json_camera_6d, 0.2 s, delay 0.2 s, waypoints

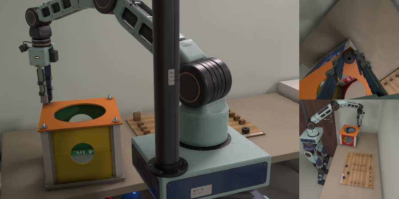R -370 -15 1427, 0 93 36, 16 -35 92, 30. Base. Camera 696, -2 -94 -33
{"arm": {"position": [-0.370, -0.015, 1.427], "rotation": [-0.987, -0.059, 0.150, 0.162, -0.351, 0.922], "gripper": 0.030}, "base": [0.000, 0.000, 0.000]}

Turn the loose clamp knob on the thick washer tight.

{"arm": {"position": [-0.368, -0.013, 1.426], "rotation": [-0.439, -0.305, 0.845, 0.898, -0.166, 0.407], "gripper": 0.000}, "base": [0.000, 0.000, 0.000]}
